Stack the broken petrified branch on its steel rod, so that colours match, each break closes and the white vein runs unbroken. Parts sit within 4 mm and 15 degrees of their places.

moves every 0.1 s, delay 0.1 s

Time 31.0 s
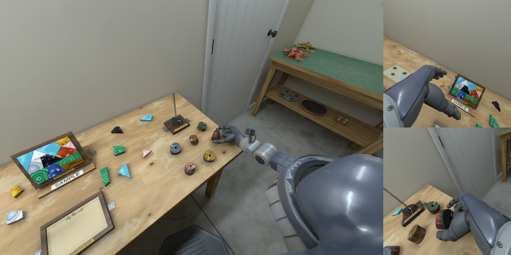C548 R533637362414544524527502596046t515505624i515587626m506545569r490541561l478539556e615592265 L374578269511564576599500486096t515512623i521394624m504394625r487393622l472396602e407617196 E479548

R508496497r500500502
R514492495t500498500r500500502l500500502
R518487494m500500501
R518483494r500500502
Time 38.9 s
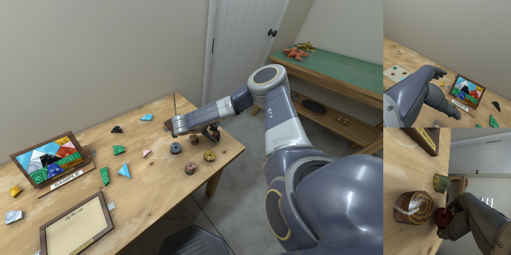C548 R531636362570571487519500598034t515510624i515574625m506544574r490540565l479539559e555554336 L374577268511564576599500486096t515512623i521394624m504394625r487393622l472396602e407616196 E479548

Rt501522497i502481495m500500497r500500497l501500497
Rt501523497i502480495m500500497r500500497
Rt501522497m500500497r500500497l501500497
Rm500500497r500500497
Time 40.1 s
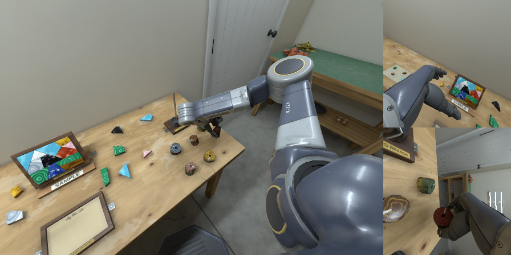C548 R532627362552585486526500597033t515511624i515573625m506544563r490541557l479540552e567547332 L374578268511564576599500486096t515512623i521394624m504394625r487393622l472396602e408617196 E479548

R504497499505506517500
R503498499505506516500r500502499l500501499
R503498499506507516500
R503498498506507516500e526502487
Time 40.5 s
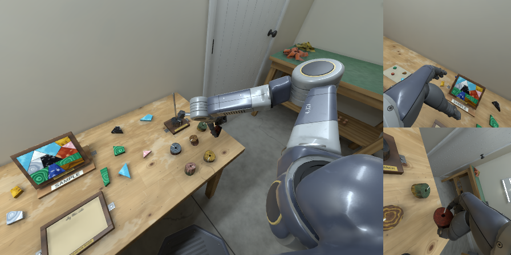C548 R532627362528596490535500594033t515511624i515573625m506545562r490543556l478542551e580548328 L374578269511564576599500486096t515512623i521394624m504394625r487393622l472396602e408617196 E479548

R504499498507506516500
R504500498507506516500
R504500498507506516500
R504500498508506515500e523507484
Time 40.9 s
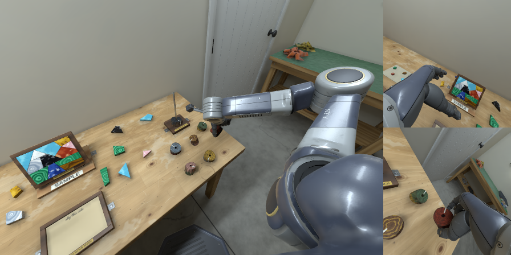C548 R532626362503600498544500590033t515511624i515573625m506545562r490543556l478542550e591550321 L374578269511564576599500486096t515512623i521394624m504394625r487393622l472396602e407617196 E479548

R503500498508506515500
R503501497508506515500
R503501497509506515500
R503501497509506514500
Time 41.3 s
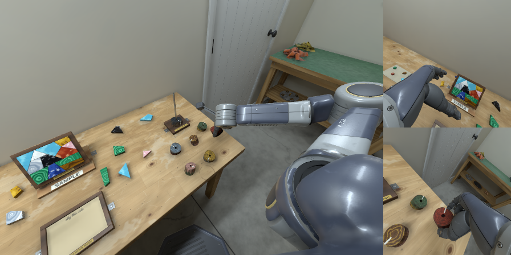C548 R533627361481598511552500585033t515511624i515573625m506545562r490543556l478542550e601556313 L374578269511564576599500486096t515512623i521394624m504394625r487393622l472396602e407617196 E479548

R503502497509506514500e518516481
R503502497510506514500
R502502497510506514500
R502503497510506513500
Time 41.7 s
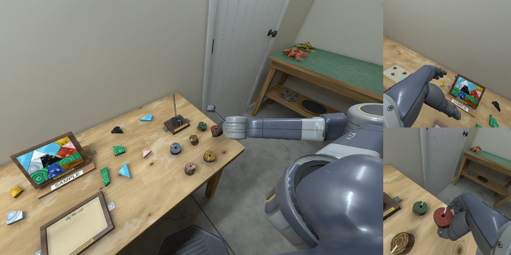C548 R533628361463589527560500580033t515511624i515573625m506545562r490543556l478542550e608565304 L374578269511564576599500486096t515512623i521394624m504394625r487393622l472396602e407617196 E479548

R502503497511506513500
R502503497511506513500e509528476
R502505497510505511500
R502507498508504509500
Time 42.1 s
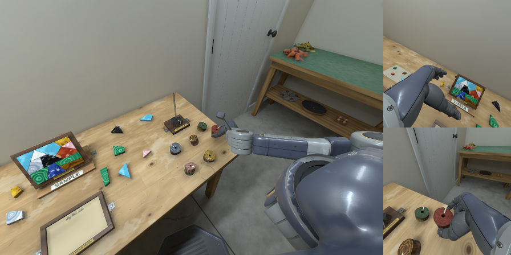C548 R533630361451575544566500575033t514511624i515573625m506545562r490543556l478542550e612577294 L374578269511564576599500486096t515512623i521394624m504394625r487393622l472396602e407617196 E479548

R501509498506503506500e501527481
R500511498503501503500e498524484
R500512499501501501500e497521488
R501512499
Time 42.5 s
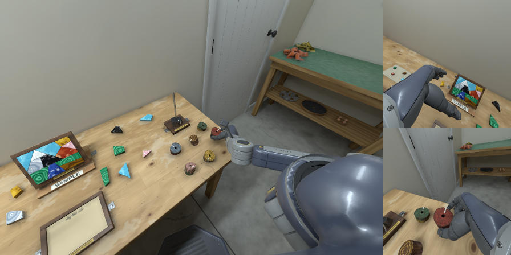C548 R533634361448570549569500573033t514511624i515573625m506545562r490543556l478542550e612588287 L374578269511564576599500486096t515512623i521394624m504394625r487393622l472396602e407617196 E479548

R500511499
R501508499
hold
hold
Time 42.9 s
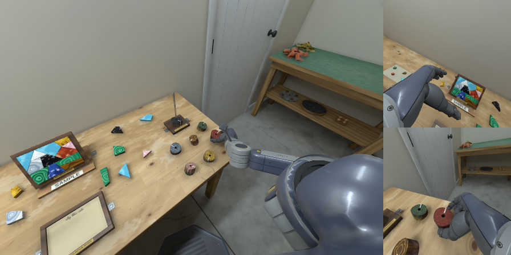C548 R533638361448570549569500573033t514511624i515573625m506545562r490543556l478542550e611590286 L374578269511564576599500486096t515512623i521394624m504394625r487393622l472396602e407617196 E479548

hold
R500499500t501511499i501490498
Rt501500500i500499500
Rt500498500i500501500
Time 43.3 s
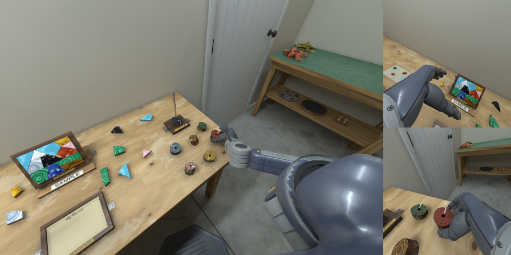C548 R533638361448570549569500573034t514510624i514574625m506545562r490543556l478542550e611590286 L374578269511564576599500486096t515512623i521394624m504394625r487393622l472396602e407617196 E479548

Rt500497500i500502500
Rt500497500i500504500
Rt500494500i500511500m500499503r500499502l500499501
Rt500496500m500499506r500496504l501498505
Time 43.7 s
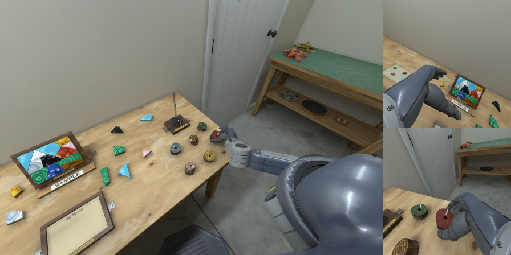C548 R533638361448570549569500573042t514506624i514580625m506545563r490543556l478541551e611590286 L374578269511564576599500486096t515512623i521394624m504394625r487393622l472396602e407617196 E479548

Rt501500500r500499505l500499504
Ri501503500m500500506r500499503l501498504
Rt501502500m500500506r500501504l501499504
R503497496t500499500i500503500m500500505l501499504
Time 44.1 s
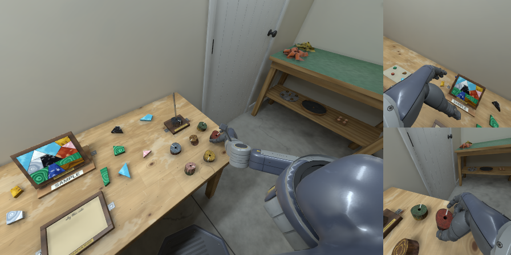C548 R533638361448570549569500573045t515506624i515587625m506544571r490541561l479539556e611590286 L374578269511564576599500486096t515512623i521394624m504394625r487393622l472396602e407617196 E479548

R507491493r500501503
R510486490r500500502
R512483488i500501500m500500501l500500501
R512480487r500499501e512481485
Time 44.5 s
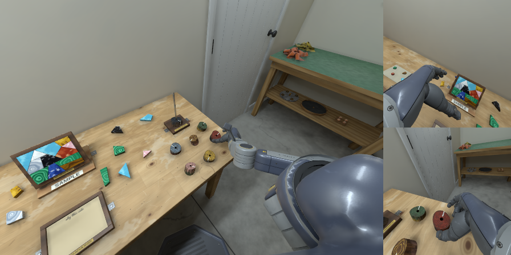C548 R537633358448570549569500573047t515504624i515589625m506544574r490541565l479539559e615586281 L374578269511564576599500486096t515512623i521394624m504394625r487393622l472396602e407617196 E479548

R513477487r500499501e512476485
R512478489e510476486
R509483492e507483488
R505489495e505490492
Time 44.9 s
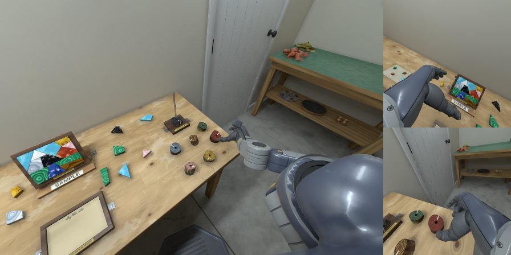C548 R542624353448570549569500573047t515504624i515589625m506544574r490540566l479539559e619577275 L374578269511564576599500486096t515512623i521394624m504394625r487393622l472396602e407617196 E479548

R502495497e502495497
Re501498499
hold
hold
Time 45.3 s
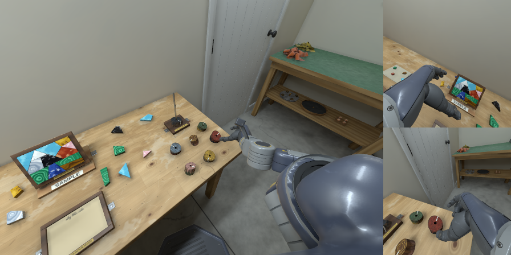C548 R542623353448570549569500573047t515504624i515589625m506544574r490540566l479539560e619576275 L374578269511564576599500486096t515512623i521394624m504394625r487393622l472396602e407617196 E479548

R501500500
R501499502501500499500
R501498505501499498500e499504501
R502497508501499496500e498508502
R504497512500499495500e497509504
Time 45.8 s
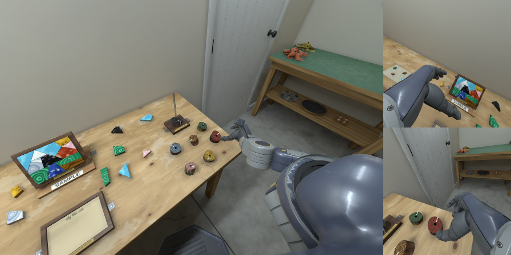C548 R543623354449570549568498573047t515504624i515589625m506544574r490540566l479539560e619577275 L374578269511564576599500486096t515512623i521394624m504394625r487393622l472396602e407617196 E479548

R505496516500499494500e496510506
R505494518500499492500e494514508
R506494520499499491500e493518509
R507494521498499491500e491520510
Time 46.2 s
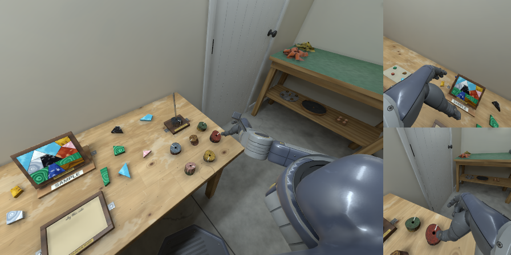C548 R545621362456576548566491574047t515504624i515589625m506544574r490540566l479539560e616583278 L374578269511564576599500486096t515512623i521394624m504394625r487393622l472396602e407617196 E479548

R507494521497498492500e490521509
R507494520495497492500e488522510
R507495519494496493500e486524510
R507496517492494494500e485525509
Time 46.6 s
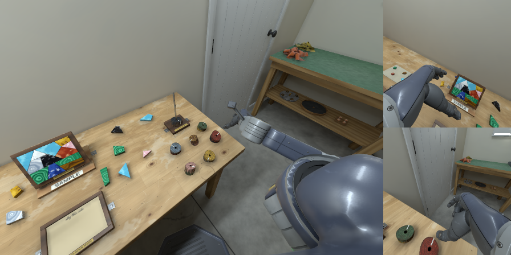C548 R548619371464583542562488577047t515504624i515589625m506544574r490540566l479539560e612592283 L374578269511564576599500486096t515512623i521394624m504394625r487393622l472396602e407617196 E479548

R506498514491492495500e483525509
R505500511490490497500e481525509
R503502507489488499500e479525509
R501503503489486501500e478525508
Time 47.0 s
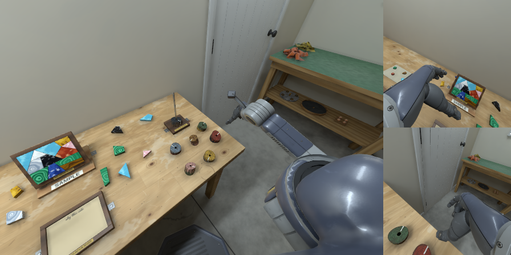C548 R550619376465590524551497586047t515504624i515589625m506544574r490540566l479539560e603603286 L374578269511564576599500486096t515512623i521394624m504394625r487393622l472396602e407617196 E479548

R499504500491483503500e477524506
R498504498492481505500e477522504
R497505496494480507500e476521503
R496505493496479509500e476520502
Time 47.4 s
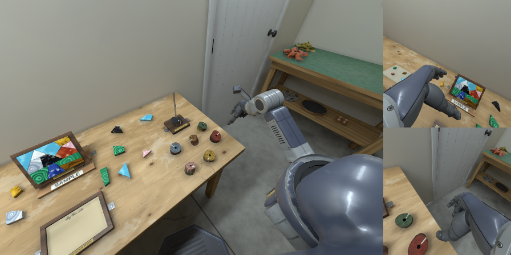C548 R549621376456590501527512596047t515504624i515590625m506544574r490540566l479539560e593613288 L374578269511564576599500486096t515512623i521394624m504394625r487393622l472396602e407617196 E479548

R495505491499479510500e477519500
R495504491502480511500e478516499
R496504491504481511500e479514499
R497504490505483511500e481513499
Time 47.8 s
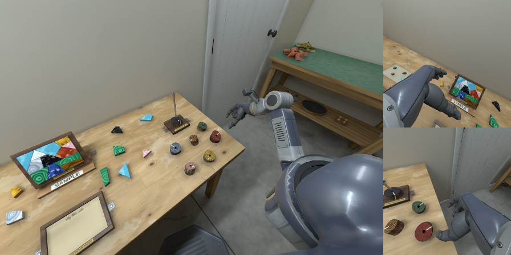C548 R547623372444582485494515599047t515504624i515590625m506544574r490540566l479539560e584620288 L374578269511564576599500486096t515512623i521394624m504394625r487393622l472396602e407617196 E479548

R497503491506485511500e483511498
R498502492507487510500e485509498
R499502492507490509500e486508497
R500502493506492508500e489507497
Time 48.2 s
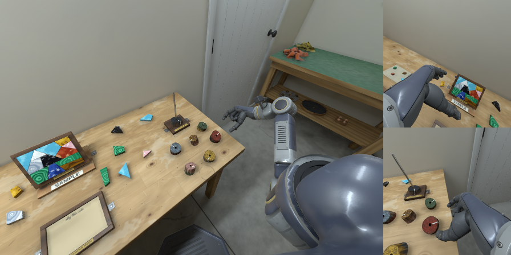C548 R545624368436574479472503596047t515504624i515590625m506544574r490540566l479539560e577625287 L374578269511564576599500486096t515512623i521394624m504394625r487393622l472396602e407617196 E479548

R500502494505494506500e492504498
R500501495504495505500e494503498
R500501497503497503500e496502499
hold
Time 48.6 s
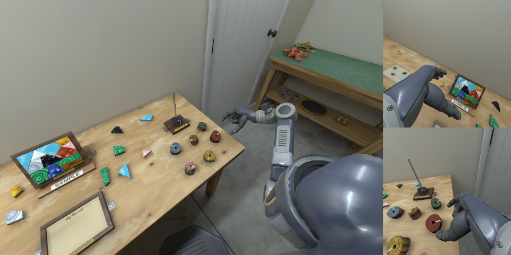C548 R545625366431569479464493593047t515504624i515590625m506544574r490540566l479539560e574626286 L374578269511564576599500486096t515512623i521394624m504394625r487393622l472396602e407617196 E479548

hold
R496505498
R491511496
R486516494
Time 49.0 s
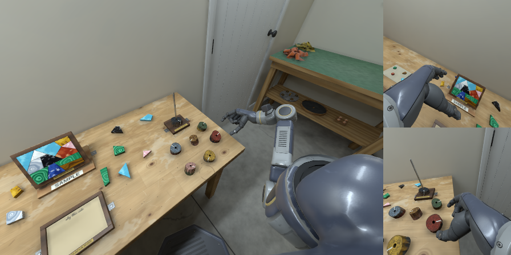C548 R543627365431569479464492593047t515504624i515590625m506544574r490540566l479539560e572627285 L374578269511564576599500486096t515512623i521394624m504394625r487393622l472396602e407617196 E479548

R485518494
R486517495
R489514496
R490513496
